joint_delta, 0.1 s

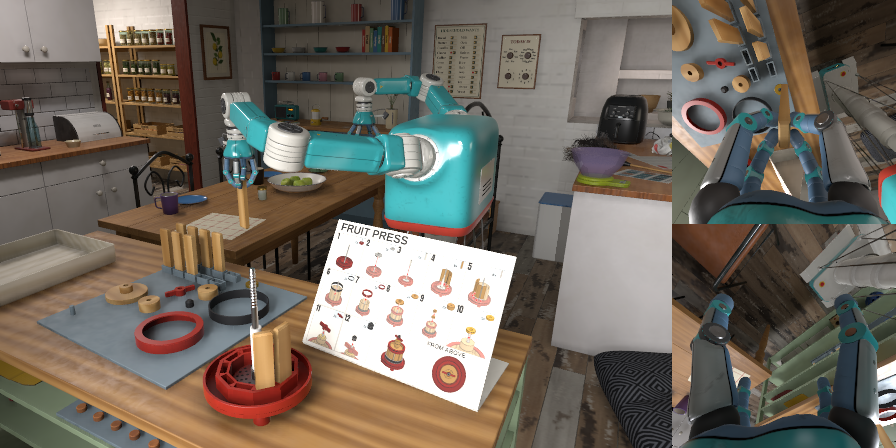R joints 103 78 -82 115 -67 90 147, 394 -281 318, 0 0 -100, 0 100 0, 126, tips 0 -73 123, 72 0 123, 0 72 123, -72 0 123. L joints 76 75 -55 92 -82 103 -31, 472 385 300, 0 0 -100, 39 -92 0, 15, tips 0 15 122, 13 0 122, 0 -14 122, -15 0 122. Torso joints 513. Base. Camera -384 1484 632, 43 -85 -31, -89 -45 0

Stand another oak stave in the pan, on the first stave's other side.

L470562510485506494452486t500486492i481504489m499519489r520503488 B500500500
